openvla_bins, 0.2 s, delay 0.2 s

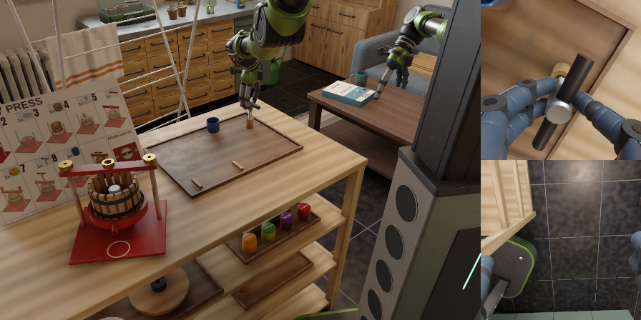R 519 -244 1353, -3 80 60, 77 -37 52, 126, tips 0 -75 146, 12 74 147, -12 74 147. L 35 -197 1387, -3 85 52, 55 -43 72, 14, tips 0 18 146, 12 -13 148, -12 -15 147. Base. Camera 718, 0 -83 -56

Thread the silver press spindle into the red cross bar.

128 128 128 128 128 128 255 128 128 128 128 128 128 128 128 128 128 124 126 128 128 128 0 128 127 127 128 129 127 128 131 127 128 128 128
